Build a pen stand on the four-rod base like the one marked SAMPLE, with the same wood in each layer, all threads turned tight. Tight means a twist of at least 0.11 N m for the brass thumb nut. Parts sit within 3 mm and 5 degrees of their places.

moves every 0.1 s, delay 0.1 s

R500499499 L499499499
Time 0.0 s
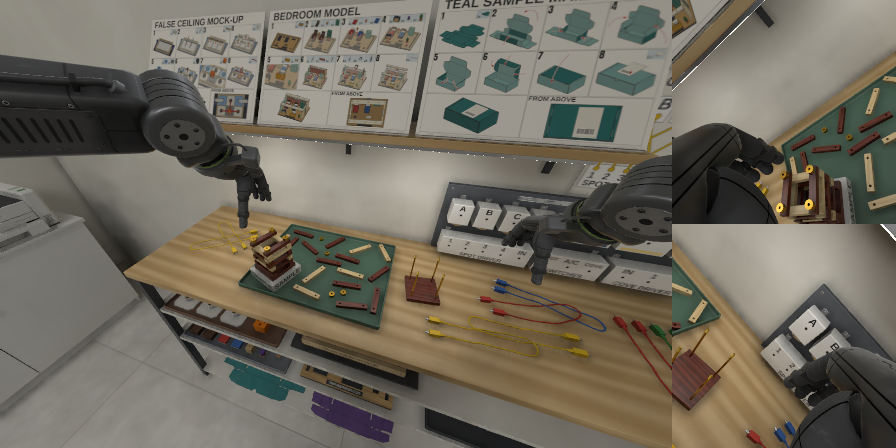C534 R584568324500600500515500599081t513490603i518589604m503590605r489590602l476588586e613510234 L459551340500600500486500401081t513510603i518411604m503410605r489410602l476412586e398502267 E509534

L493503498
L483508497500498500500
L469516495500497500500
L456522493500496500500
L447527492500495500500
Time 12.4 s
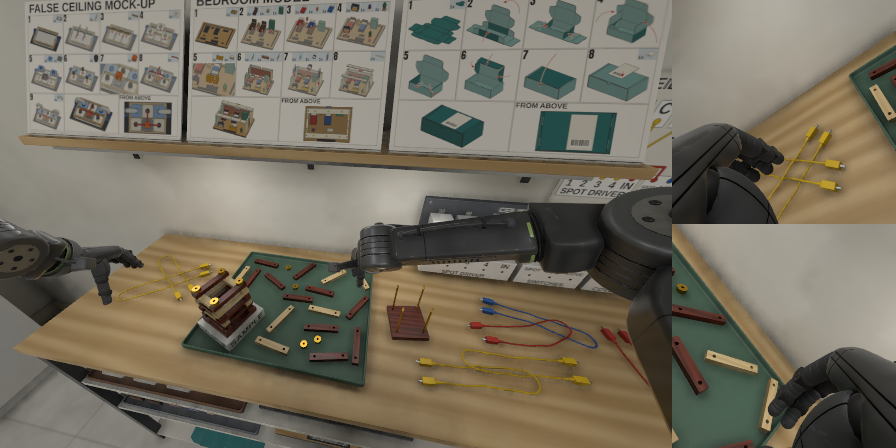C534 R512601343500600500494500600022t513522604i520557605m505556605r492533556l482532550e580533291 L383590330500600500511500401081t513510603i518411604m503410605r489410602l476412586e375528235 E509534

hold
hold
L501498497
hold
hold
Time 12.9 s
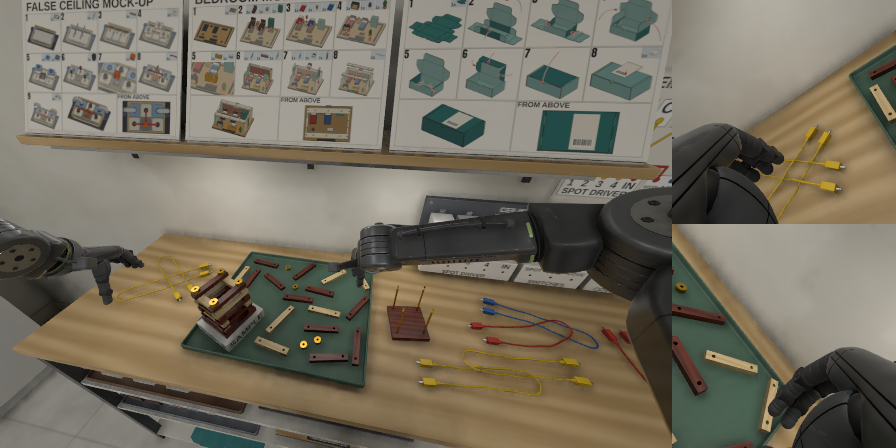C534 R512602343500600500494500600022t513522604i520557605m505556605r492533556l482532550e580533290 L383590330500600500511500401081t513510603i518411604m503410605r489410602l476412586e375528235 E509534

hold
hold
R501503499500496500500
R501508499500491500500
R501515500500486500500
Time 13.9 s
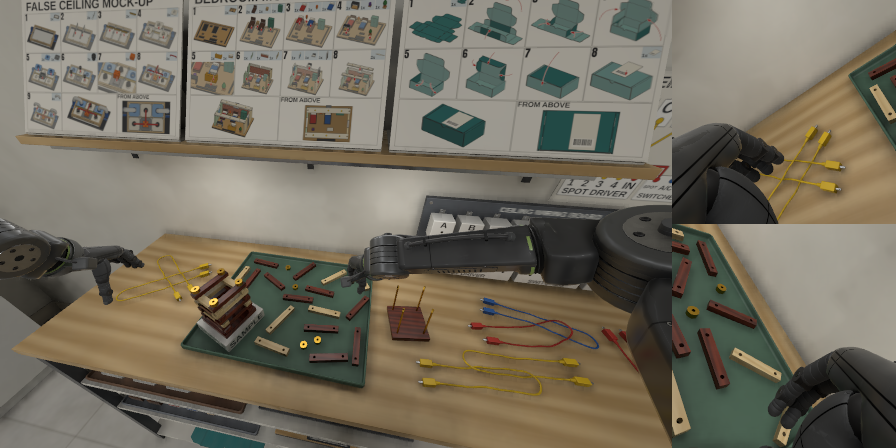C534 R511610343500600500469500595022t513522604i520557605m505556605r492533556l482532550e583538290 L383590330500600500511500401081t513510603i518411604m503410605r489410602l476412586e375528234 E509534

R501523501500477500500e502510501
R501523500500478500500e499509502
R500523500500478500500
R500522500500478500500
R500519501501481501500
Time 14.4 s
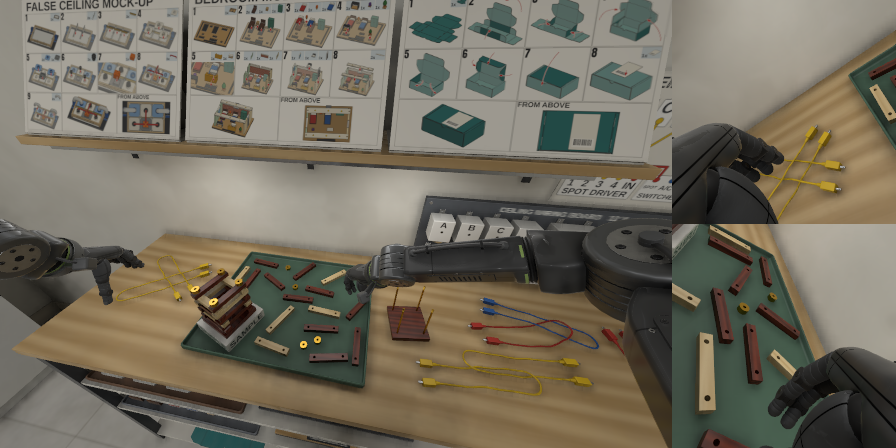C534 R511620344501600500440501580022t513522604i520557605m505556605r492533556l482532550e583542291 L383591330500600500511500401081t513510603i518411604m503410605r489410602l476412586e375528234 E509534

R501515500501485501500
R501509500
hold
R500501499500498500500
hold
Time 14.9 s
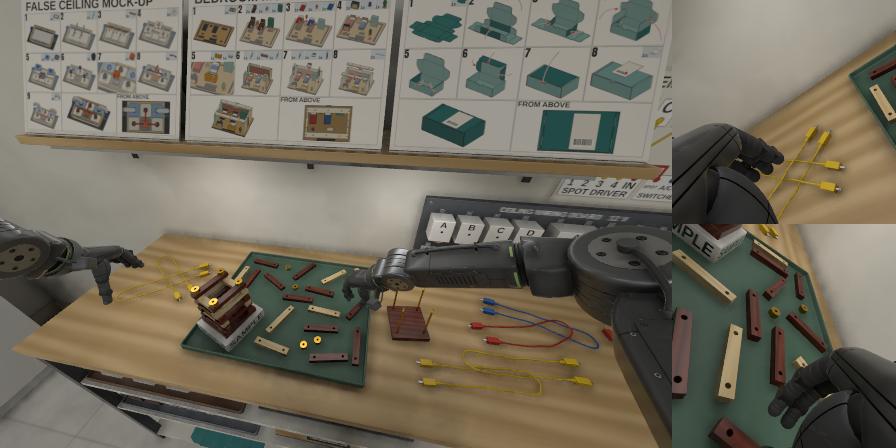C534 R511626344500600500426500567022t513522604i520557605m505556605r492533556l482532550e583545291 L383590330500600500511500401081t513510603i518411604m503410605r489410602l476412586e375528234 E509534

hold
hold
hold
R501506499
R501513499
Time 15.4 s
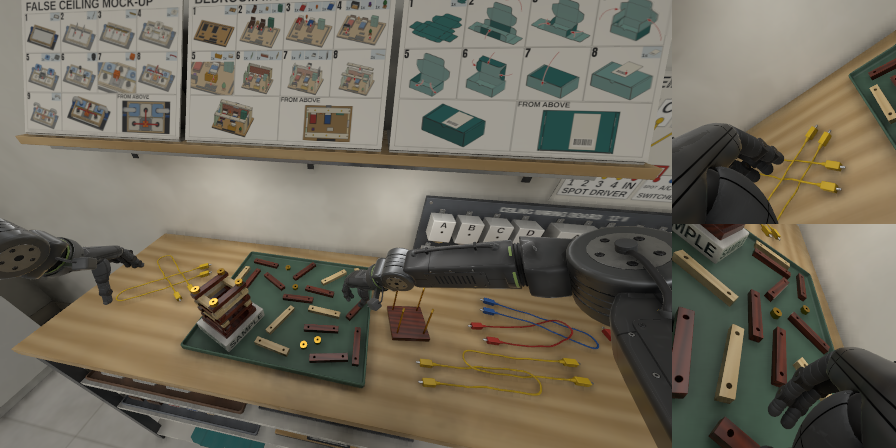C534 R511626344500600500425500566022t513522604i520557605m505556605r492533556l482532550e583546291 L383590330500600500511500401081t513510603i518411604m503410605r489410602l476412586e375528234 E509534

R501518499e495510503
R501518499e495510503
R501512499e496506502
hold
R501502499
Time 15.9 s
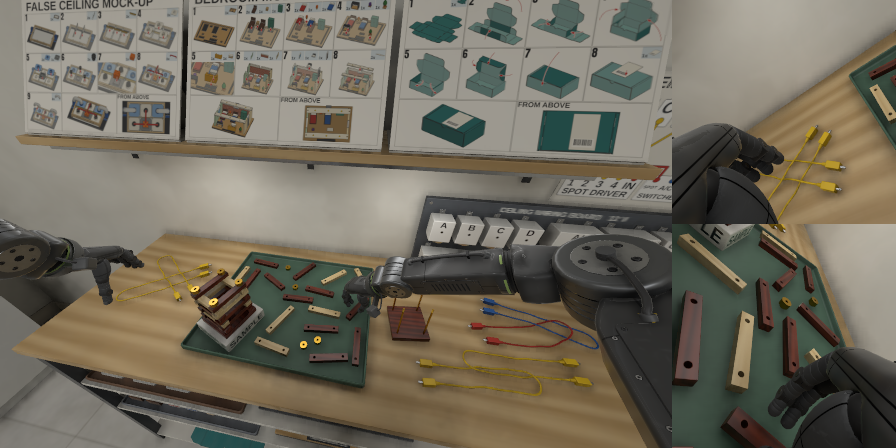C534 R511632344500600500425500566022t513522604i520557605m505556605r492533556l482532550e581549292 L383591330500600500511500401081t513510603i518411604m503410605r489410602l476412586e375528234 E509534

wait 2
R501500499
R501502499
R501504498
R501505498
R501505498
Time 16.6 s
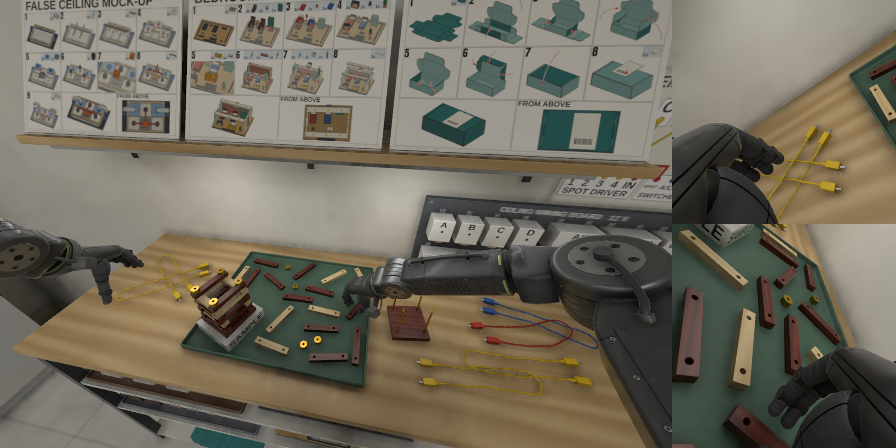C534 R511633344500600500425500566022t513522604i520557605m505556605r492533556l482532550e581550293 L383590330500600500511500401081t513510603i518411604m503410605r489410602l476412586e375528234 E509534

R501505499
R500506499
R500506499
R500506499
R501505499501501500500
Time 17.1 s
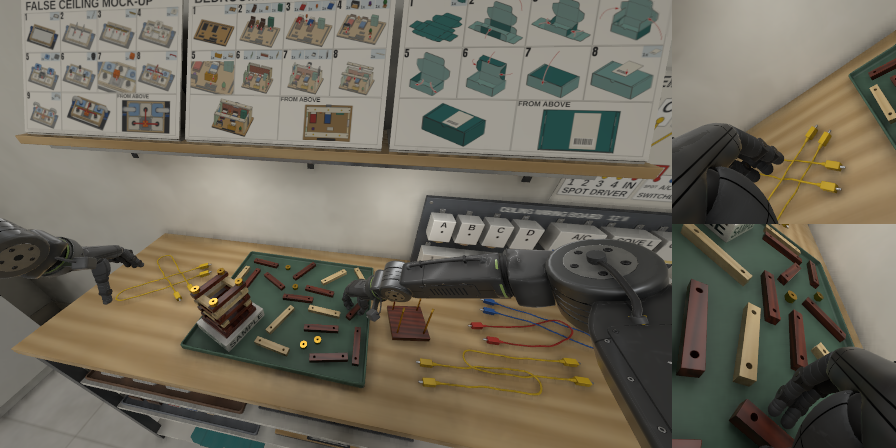C534 R511635344500600500425500566022t513522604i520557605m505556605r492533556l482532550e581551293 L383590330500600500511500401081t513510603i518411604m503410605r489410602l476412586e375528234 E509534

R501505499
R501505498
R501505498500500500500
R501499499
R501499499m500501500
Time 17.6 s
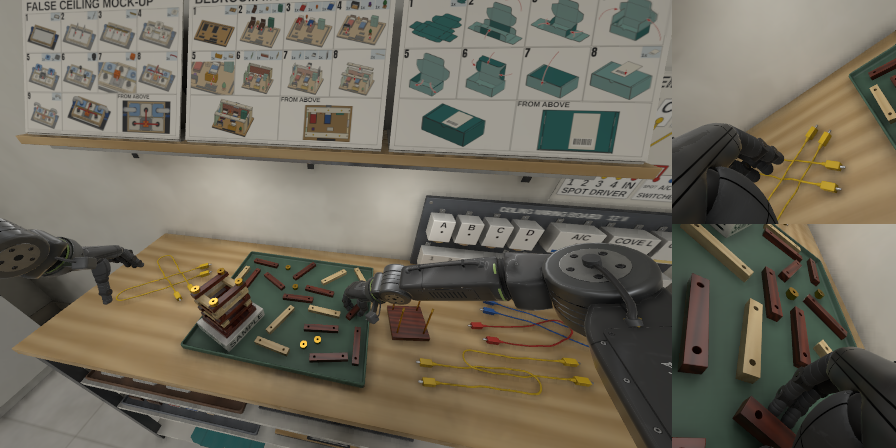C534 R511637345500600501425499567021t513522604i520557605m505556605r492533556l482532550e581553293 L383590330500600500511500401081t513510603i518411604m503410605r489410602l476412586e375528235 E509534

Rt500499501
hold
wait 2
R501499498t500499500
R501498498
hold
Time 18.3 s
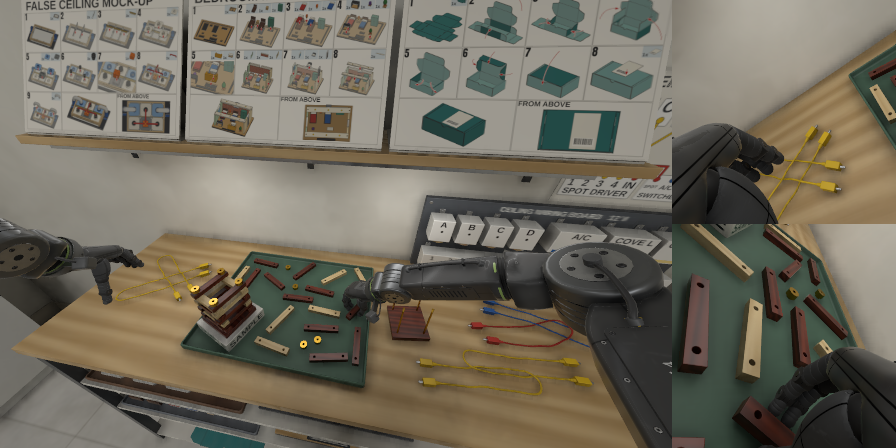C534 R511637344500600501425500566022t513523605i520557605m505557605r492533556l482532550e581553293 L383590330500600500511500401081t513510603i518411604m503410605r489410602l476412586e375528234 E509534

hold
hold
hold
Rt500506500i500495500m500495500
hold
Rt500506500i500494500m500495500
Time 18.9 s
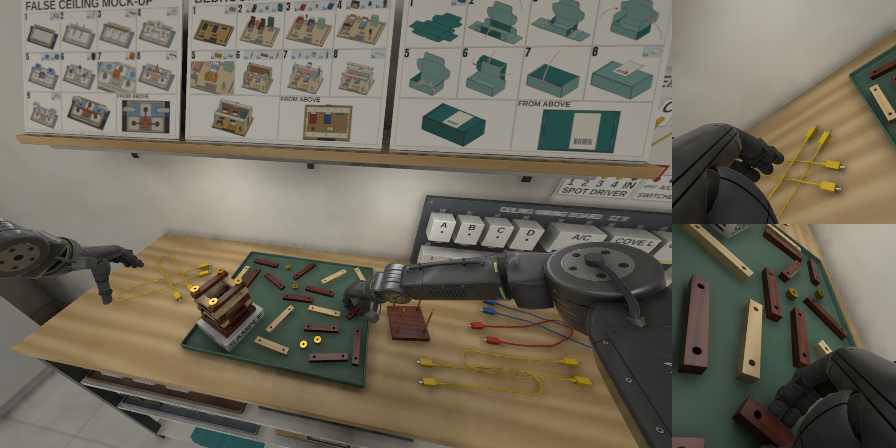C534 R511636344500600501425500566018t513524605i520554606m505555606r492533556l482532550e581552293 L383590330500600500511500401081t513510603i518411604m503410605r489410602l476412586e375528234 E509534

Rt500503499i500498499m500498499
Rt501510497i499495498m500496498r500501499l500501499
Rt502517494i499492497m500493497r500500497l501500498
Rt502520492i499491497m500492496l501500498
Rt502518493l501500498
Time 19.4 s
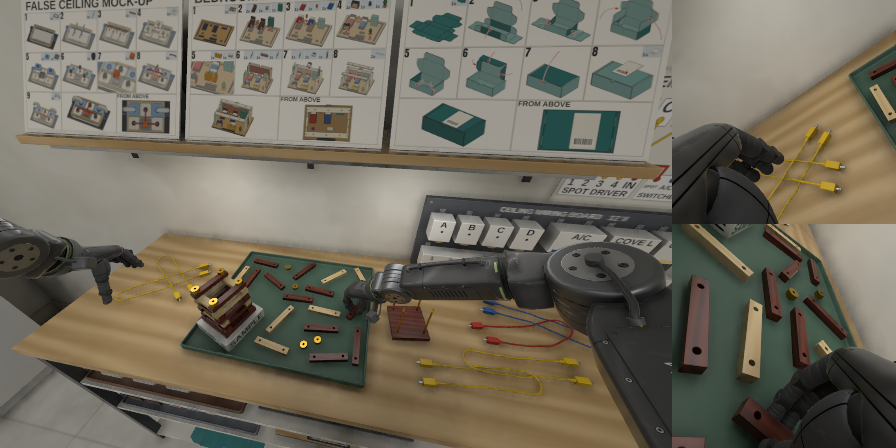C534 R511636344500600501425500566012t513528604i520552605m506552605r492534554l482533549e581552293 L383590330500600500511500401081t513510603i518411604m503410605r489410602l476412586e375528234 E509534

Ri498490497m499491496r500500498l500500498
Rr500500498l500500498
Rr500500498l500500498
hold
R501493499r500500498l500501498
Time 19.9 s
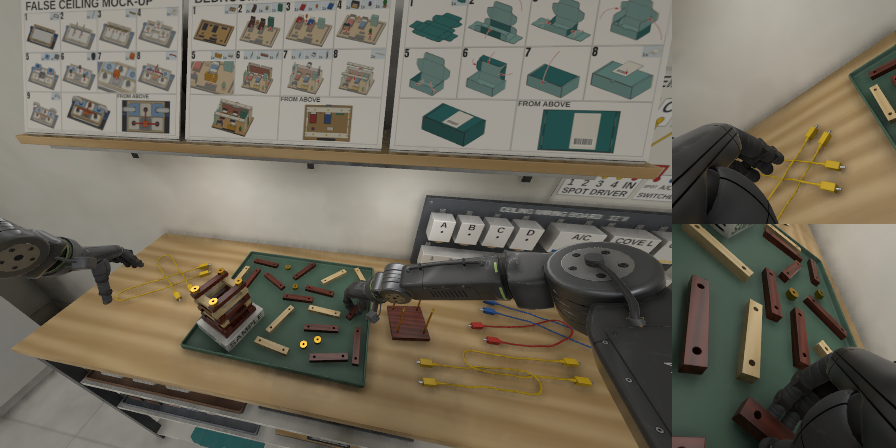C534 R511636344500600501425500566011t513528604i520552605m505552605r492533551l482533546e581552293 L383590330500600500511500401081t513510603i518411604m503410605r489410602l476412586e375528234 E509534

R502481499500501500500
R507466499500505500500
R515454499500512500500r500501498l500501499
R523447499500518500500e522467485
R528444500500521500500e523465482
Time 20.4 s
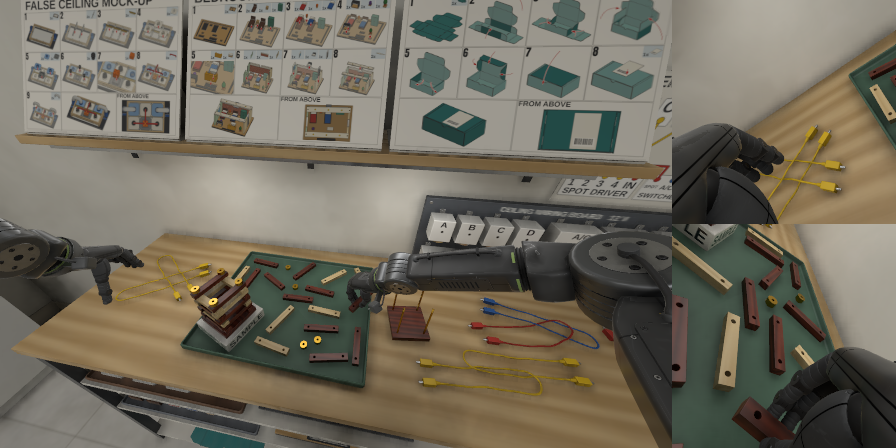C534 R514625344501600501431500572011t513528604i520552605m505552605r492534548l482534544e584547291 L383590330500600500511500401081t513510603i518411604m503410605r489410602l476412586e375528234 E509534

R530447500500522500500e520468482
R530455500500523500500r499501499l500501499e517473483
R530464500500523500500
R530473500500524500500
R530481500500523500500
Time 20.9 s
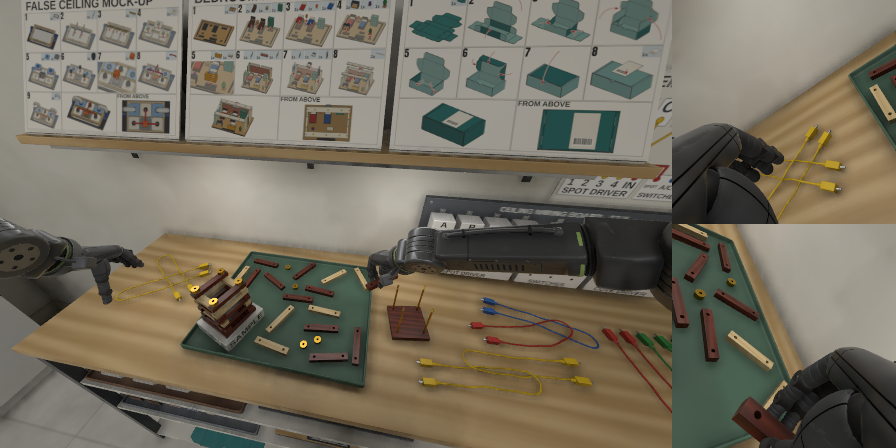C534 R526607345500600501457499590011t513528604i520552605m505552605r491535547l482535543e593535284 L383590330500600500511500401081t513510603i518411604m503410605r489410602l476412586e375528234 E509534

R530488500500523500500
R531493501500523500500
R530496500500523500500
R528498500500522500500e505497495
R523499500500518500500
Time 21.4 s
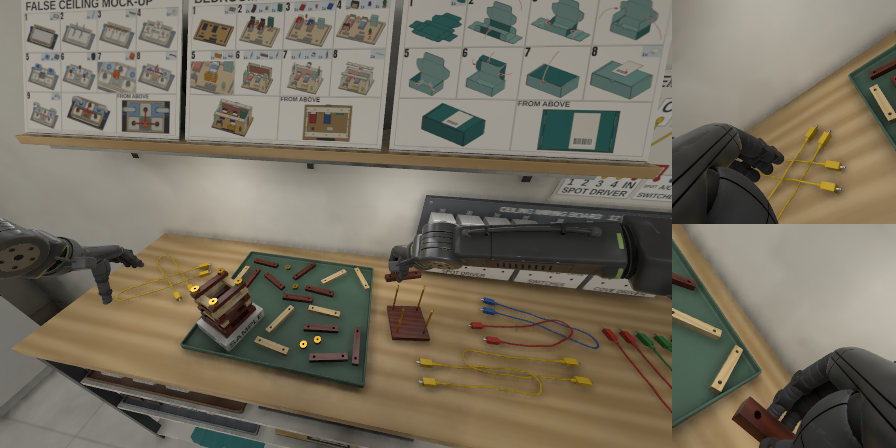C534 R538603346500600501488499599011t513528604i520552605m505552605r491535547l482535543e598533279 L383590330500600500511500401081t513510603i518411604m503410605r489410602l476412586e375528234 E509534

R517500500500513500500
hold
R505499499
hold
hold
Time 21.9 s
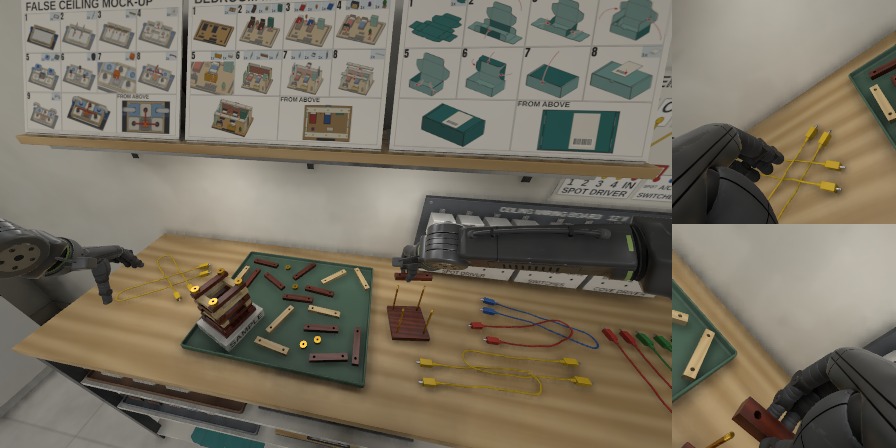C534 R543603346500600501503499600011t513528604i520552605m505552605r491535547l482535543e599532278 L383590330500600500511500401081t513510603i518411604m503410605r489410602l476412586e375528234 E509534

hold
R501507497
R501515496499501500500
R501518496
R501515497
R501511498
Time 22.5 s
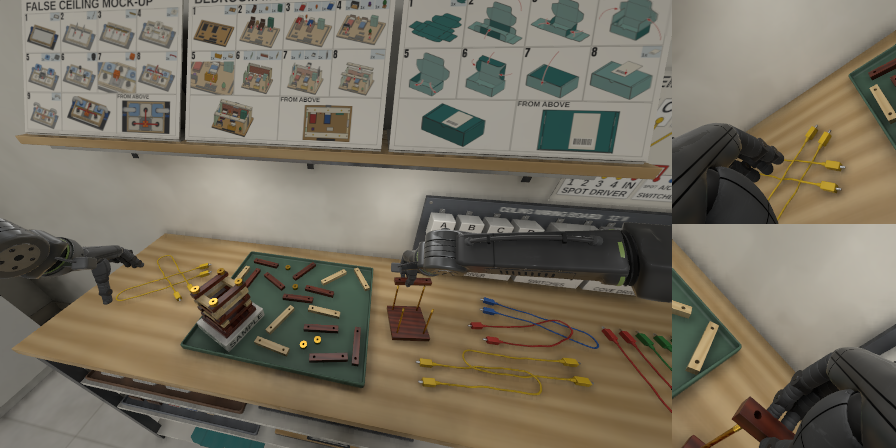C534 R543607345500600500504500600011t513528604i520552605m505552605r491535547l482535543e599534279 L383590330500600500511500401081t513510603i518411604m503410605r489410602l476412586e375528234 E509534

R500509498
Rt501517493m500492497r500501500
hold
R501501499
hold
